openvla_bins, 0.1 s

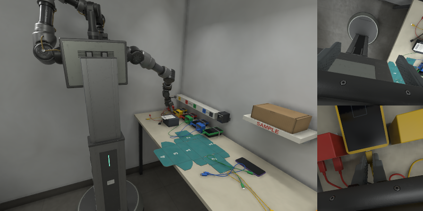R 139 53 1740, 32 84 44, 41 29 -86, 11. L -431 -408 1201, -3 95 32, 90 -11 41, 110. Base. Camera 653, 3 -95 -32

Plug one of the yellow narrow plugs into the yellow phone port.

129 128 128 129 127 128 1 128 128 128 128 128 128 255 128 128 128
